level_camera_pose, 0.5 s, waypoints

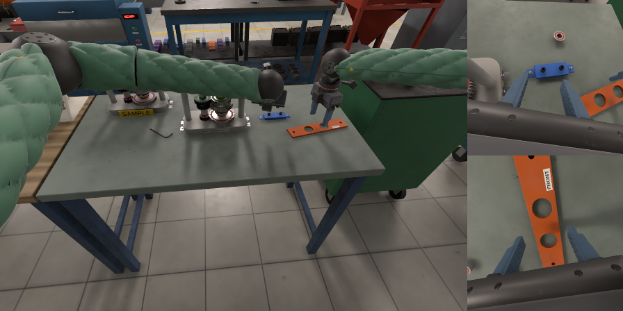R 324 519 702, 1 100 0, 32 0 -95, 69. L 131 470 720, 17 71 68, 97 0 -24, 52. Base. Head -6 45. Camera 576, 0 72 69, 100 0 0
R581630426501600500532500405069 L533617430517571568597500476052 B500500500 E500500

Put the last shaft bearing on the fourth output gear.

R584631426499600500527500404069 L550620450517571568597500475052
